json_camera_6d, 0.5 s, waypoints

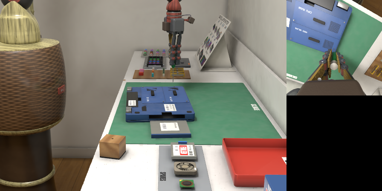R 128 -152 1795, 0 96 28, -41 -25 87, 13. Base. Camera 511, -1 -96 -28
{"arm": {"position": [0.128, -0.152, 1.795], "rotation": [-0.911, 0.121, -0.395, -0.413, -0.255, 0.874], "gripper": 0.013}, "base": [0.000, 0.000, 0.000]}

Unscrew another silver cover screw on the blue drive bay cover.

{"arm": {"position": [0.133, -0.132, 1.804], "rotation": [-0.914, 0.117, -0.388, -0.406, -0.256, 0.878], "gripper": 0.000}, "base": [0.000, 0.000, 0.000]}
